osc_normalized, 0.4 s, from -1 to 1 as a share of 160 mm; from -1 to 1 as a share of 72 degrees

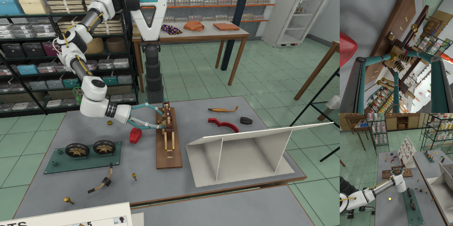R 673 -10 883, 2 88 -48, 1 48 88, 66, tips 0 -27 200, 38 22 199, -41 23 200. Base. Camera 1153 -29 1411, -71 10 -69, 14 99 0

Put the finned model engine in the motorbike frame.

[0.006, 0.049, 0.000, 0.000, 0.000, 0.000, 0.25, 0.000, -0.001, -0.006, 0.000, 0.000, 0.000, 0.000, 0.000, 0.000, 0.000, 0.000, 0.000]
